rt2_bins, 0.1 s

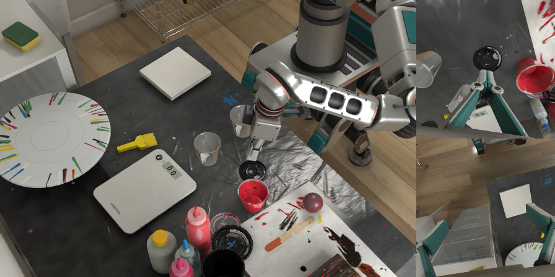R 473 -199 351, 0 0 -100, 0 100 0, 144. L 616 363 78, 15 -14 -98, 65 76 -1, 0. Camera 1176 1053 1235, -34 -53 -78, -81 58 -5

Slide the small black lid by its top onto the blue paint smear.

0 128 128 128 128 128 128 0 128 128 126 128 128 128 255
